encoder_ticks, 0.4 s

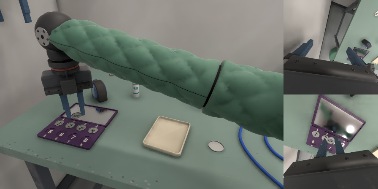R joints 52 21 -74 111 57 -102 46, 599 78 848, 0 0 -100, 58 -81 0, 25. L joints 120 -24 133 100 64 59 122, 792 399 1060, 0 0 -100, 0 -100 0, 110. Torso joints 738. Camera 245 -208 1131, 84 23 -49, 25 -97 -1
2644,2290,1201,3313,2693,891,2570,25,3415,1775,3563,3185,2782,2715,3434,110,738

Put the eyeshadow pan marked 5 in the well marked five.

2631,2237,1168,3317,2670,884,2628,22,3415,1775,3562,3185,2781,2716,3434,110,737
